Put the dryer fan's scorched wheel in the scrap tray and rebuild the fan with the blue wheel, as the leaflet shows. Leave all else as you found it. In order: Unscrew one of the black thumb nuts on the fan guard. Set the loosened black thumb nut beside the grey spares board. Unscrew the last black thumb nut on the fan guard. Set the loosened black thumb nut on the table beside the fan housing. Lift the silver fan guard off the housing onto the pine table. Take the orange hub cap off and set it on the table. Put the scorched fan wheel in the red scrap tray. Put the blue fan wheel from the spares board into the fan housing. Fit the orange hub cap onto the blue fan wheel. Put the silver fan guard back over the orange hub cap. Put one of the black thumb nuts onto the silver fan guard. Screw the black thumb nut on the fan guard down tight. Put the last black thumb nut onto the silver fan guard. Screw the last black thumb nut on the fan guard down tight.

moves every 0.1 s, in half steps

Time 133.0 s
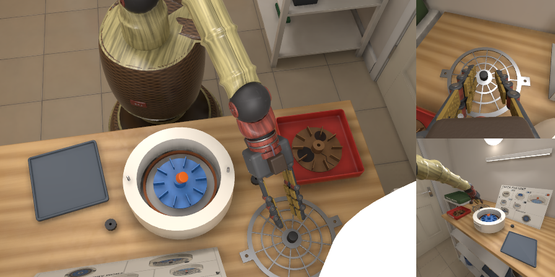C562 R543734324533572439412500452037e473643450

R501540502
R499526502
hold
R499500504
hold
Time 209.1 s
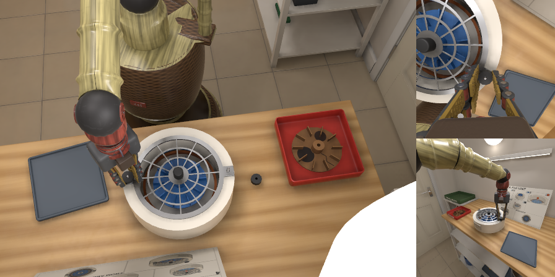C562 R452730346500600500415500447024e449637448

R501496504500618500500
R501496504501618498500
R501496504501612498500
R501496504501586498500
R501496502501558498500
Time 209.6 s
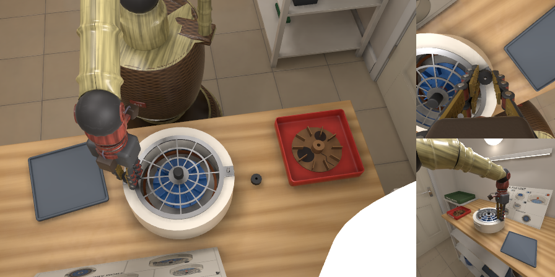C562 R452730346500600500408500539024e449637448

R501496502500544500500
R501496502500540500500
R501496502501540498500
R501496502499544498500
R501496502498570499500
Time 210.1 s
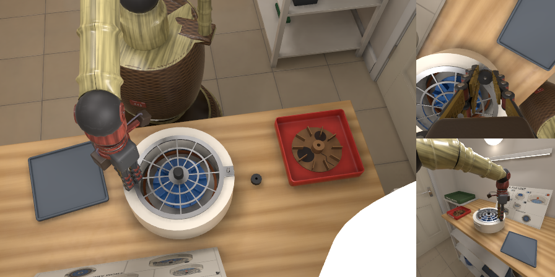C562 R452730346500600500428500570024e449637448

R501496502500598500500
R501496502501614498500
R501496502499618498500
R499496502498618499500
R499496502498614499500
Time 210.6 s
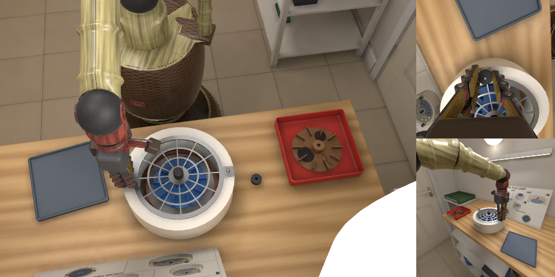C562 R452730346500600500516500599024e449637448

R499496502498594499500
R499496502498570499500
R499496502500552500500
R499496502500544500500
R499496502498538499500
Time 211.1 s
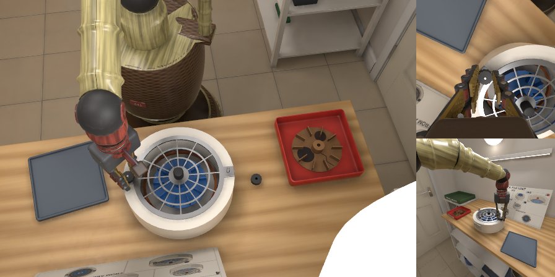C562 R453730346500600500571500570024e449637448

R499496502498534499500
R499496502500534500500
R499496502500534500500
R499496502500526500500
R499496502498516499500
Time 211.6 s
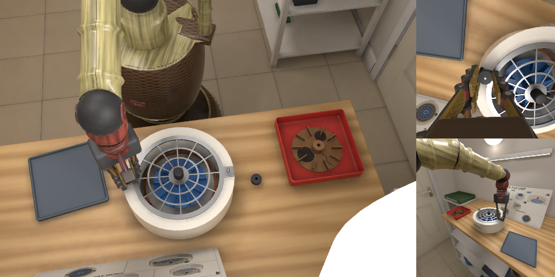C562 R453730346500600500588500547024e449637448

R499496502498512499500
R499496502500512500500
R499496504500496500500
hold
hold
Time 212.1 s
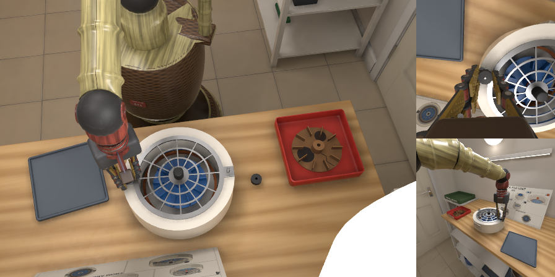C562 R453730346500600500589500545024e449637448

hold
hold
R499496504500500500516
hold
hold
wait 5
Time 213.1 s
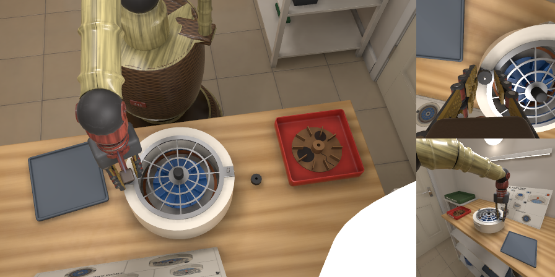C562 R453729346500600500589500545037e449637448

hold
hold
R498494501
R498486501
R499472502498498499500
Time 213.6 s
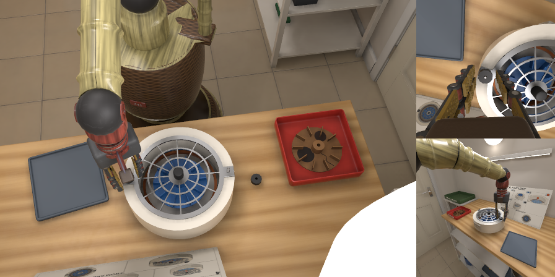C562 R453728346500600500589500545040e449637448

R503458503500492500500
R509452505500480500500
R517460505500458500500
R528470504500434500500
R538484507500410500500
